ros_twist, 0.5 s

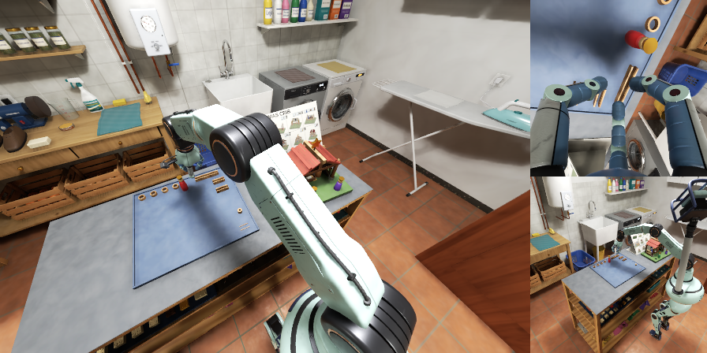R 667 185 147, 24 8 -97, 95 -20 22, 32, tips 0 -24 147, 21 12 147, -21 12 146. Base. Camera 41 171 684, 60 -33 -73, -48 -87 0

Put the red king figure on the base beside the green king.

twist: {linear: {x: 0.078, y: 0.110, z: -0.024}, angular: {x: 0.03, y: -0.05, z: -0.04}}
gripper: {position: 0.032}
thumb: {thumb_x: 0.000, thumb_y: 0.000, thumb_z: 0.000}
index: {index_x: 0.000, index_y: 0.000, index_z: 0.000}
middle: {middle_x: 0.000, middle_y: 0.000, middle_z: 0.000}
cmd_vel: {linear: {x: 0.000, y: 0.000}, angular: {z: 0.000}}
